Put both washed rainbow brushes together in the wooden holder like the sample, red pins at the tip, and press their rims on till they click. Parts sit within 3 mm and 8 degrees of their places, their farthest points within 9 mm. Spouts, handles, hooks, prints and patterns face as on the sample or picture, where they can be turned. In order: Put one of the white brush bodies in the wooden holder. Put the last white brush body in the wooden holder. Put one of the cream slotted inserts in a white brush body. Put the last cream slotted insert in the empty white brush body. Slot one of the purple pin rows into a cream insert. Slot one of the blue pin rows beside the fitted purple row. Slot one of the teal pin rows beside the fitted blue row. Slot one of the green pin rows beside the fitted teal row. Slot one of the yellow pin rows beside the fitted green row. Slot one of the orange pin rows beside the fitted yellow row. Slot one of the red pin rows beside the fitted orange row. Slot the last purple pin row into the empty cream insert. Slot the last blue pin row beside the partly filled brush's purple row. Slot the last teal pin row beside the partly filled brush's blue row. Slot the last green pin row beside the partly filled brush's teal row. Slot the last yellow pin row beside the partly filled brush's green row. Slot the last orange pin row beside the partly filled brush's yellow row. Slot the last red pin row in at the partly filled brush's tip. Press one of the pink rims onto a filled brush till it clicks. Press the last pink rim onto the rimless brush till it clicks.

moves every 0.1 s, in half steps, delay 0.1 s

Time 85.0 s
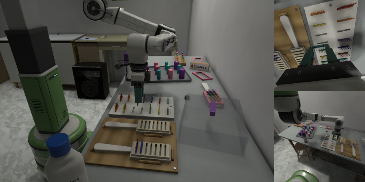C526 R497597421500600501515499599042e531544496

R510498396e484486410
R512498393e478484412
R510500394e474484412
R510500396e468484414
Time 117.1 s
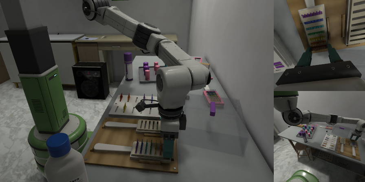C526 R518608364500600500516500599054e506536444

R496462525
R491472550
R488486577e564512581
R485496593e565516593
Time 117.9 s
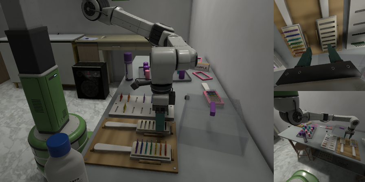C526 R514601390500600500516500599054e525540472

R483504602e525514591
R483502602e519514591
R483504602e513516593
R484502602e509514593
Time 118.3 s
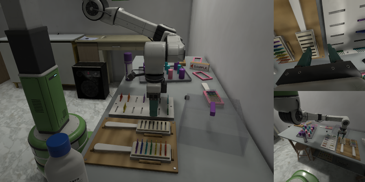C526 R510602411500600500516500599054e530544492

R485504604e503512595
R483504604e498512597
R483502602e493508596
R483504598e490504593
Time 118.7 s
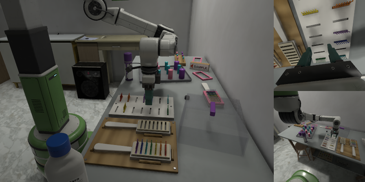C526 R507603436500600500516500599054e531547518

R487514586e485506585
R491526567e483510568
R495536538
R499538513
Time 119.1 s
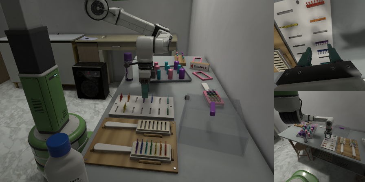C526 R504605452500600500515500599054e528548531

R498524501
R500508500
hold
hold
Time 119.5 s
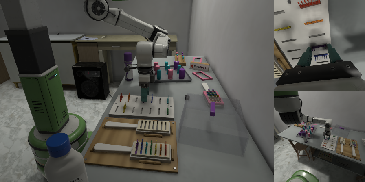C526 R504611453500600500516500599054e527551533

R500500500500500500485
hold
hold
hold
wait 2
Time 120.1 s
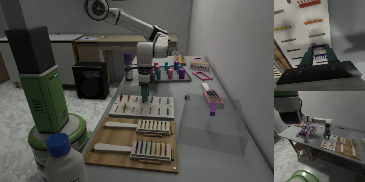C526 R504611453500600500516500599042e527551533

hold
R500498500500500500496
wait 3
R500486500
R499468498
R499448492
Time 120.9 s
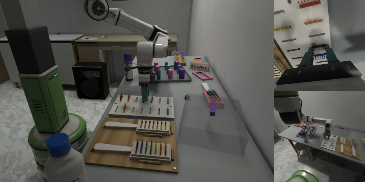C526 R504609453500600500516500599042e527549533

R496440478e520472469
R494454445e522478434
R493474413e519490401
R491488397e512496389
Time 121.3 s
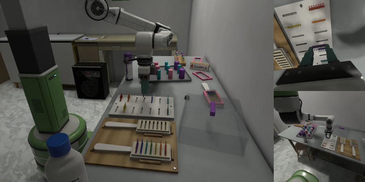C526 R504598445500600500516500599042e531545519

R489494395e504496390
R491496395e497494394
R491498395e490494397
R491498395e484492399
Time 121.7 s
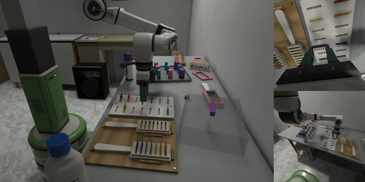C526 R502597422499600501516499599042e531544496

R491500397e482488404
R493508411
R495520429
R498532460
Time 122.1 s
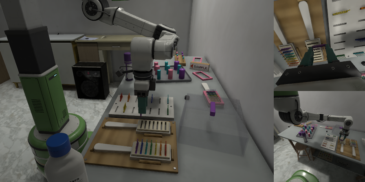C526 R500598404499600501516499599042e528542481

R500536487
R501522502
R501508502
hold
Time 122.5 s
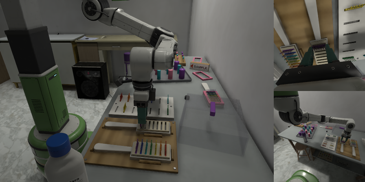C526 R499604399500600500516500599042e525545477

hold
R500500500
R500502500
R500506500
R500510500
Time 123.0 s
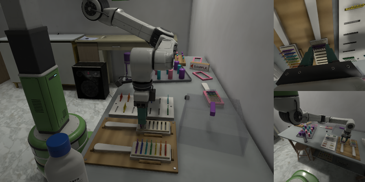C526 R499604399500600500516500599042e525545477

hold
hold
hold
R498510501500500500512
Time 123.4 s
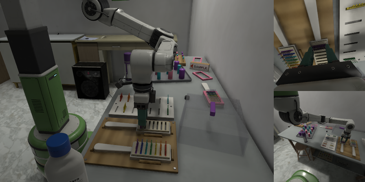C526 R500606399500600500516500599042e525546477

R498518501
R500514500
hold
hold
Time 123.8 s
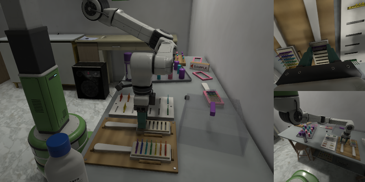C526 R499608399500600500516500599054e524548478

hold
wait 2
R498482501
R500466504e510480503
R506464523e516480520
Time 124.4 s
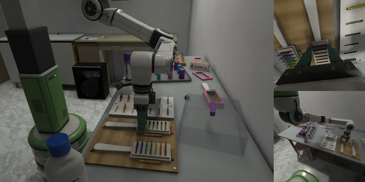C526 R499606399500600500516500599054e524547478

R513474546e520490544
R519486570e523500568
R524496587e521506586
R525502595e518508596
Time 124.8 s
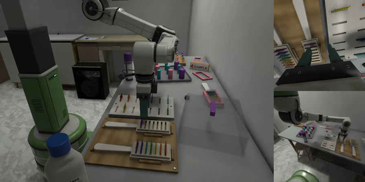C526 R503601410500600500516500599054e529545486

R525504595e513506598
R525504595e507504600
R525504595e501502600
R527504595e497500601
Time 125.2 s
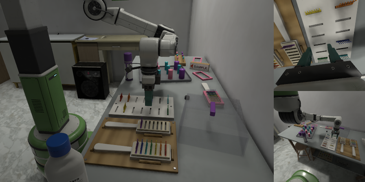C526 R508602431500600500516500599054e531546508

R525506591e492498599
R521514580e487500586
R516524560
R508534533
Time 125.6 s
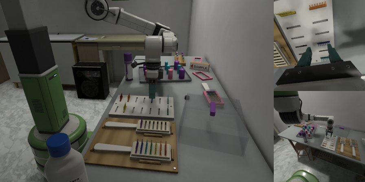C526 R513605450500600500516500599054e529547532

R502538512
R500526500
hold
hold
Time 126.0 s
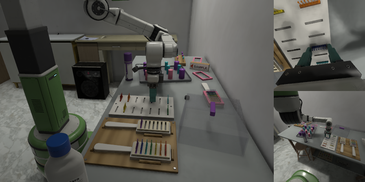C526 R514611452500600500516500599054e527549533

R500498500
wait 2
R500500500499500498485
hold
R500498500500500500500
R500498500
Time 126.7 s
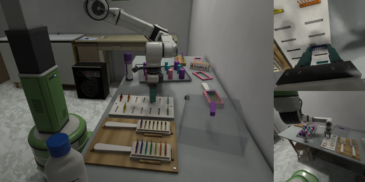C526 R514611452500600500516500599054e527549533

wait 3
R500500500500500500496
hold
hold
R500486500
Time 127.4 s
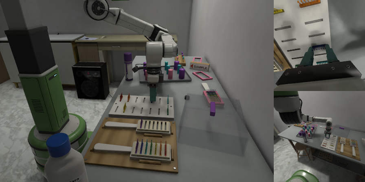C526 R514611452500600500516500599042e527549533

R499468498
R497448493e515474488
R494440479e520470473
R489452447e521478437
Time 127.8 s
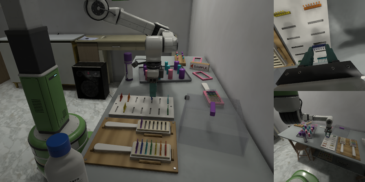C526 R514603450500600500515500599042e529546532

R483474415e518492406
R481488398e512496389
R479494397e504498390
R479496397e498494392
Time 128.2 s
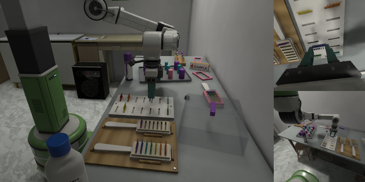C526 R509597430500600501516499599042e533543509

R481498396
R480496394
R480498399
R483508413e478494418
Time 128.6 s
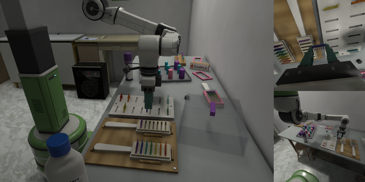C526 R506597410500600501516499599042e531542491

R488522432e479498437
R492532462
R498534488
R501522502
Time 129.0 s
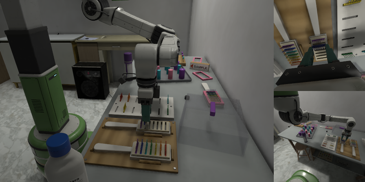C526 R503602398500600500516500599042e526542477

hold
R500500500
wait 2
R501502502
R503504501
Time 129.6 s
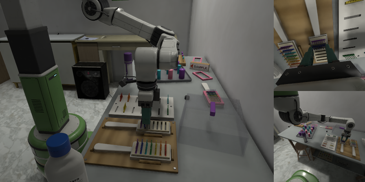C526 R503604398500600500516500599042e526544478

R502508499
R500508500
R498506501
hold
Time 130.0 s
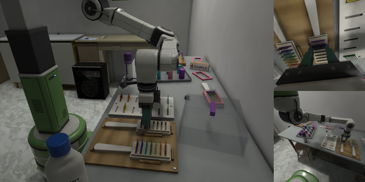C526 R504605398500600500516500599042e526545478

hold
hold
R500508500501500502512
R500518500
R500514500500500500500
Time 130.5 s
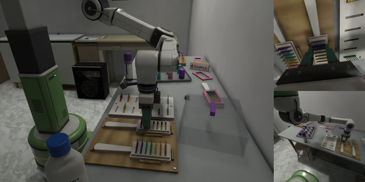C526 R504607398499600500516500599042e525546478

hold
hold
R500500500
hold
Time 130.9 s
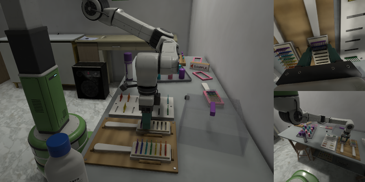C526 R504608398500600500516500599054e525546478

hold
hold
hold
hold
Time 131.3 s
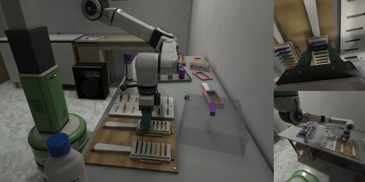C526 R504608398500600500516500599054e525546478

R500482500
R501466504
R513464523e517480522
R526472546e523484545
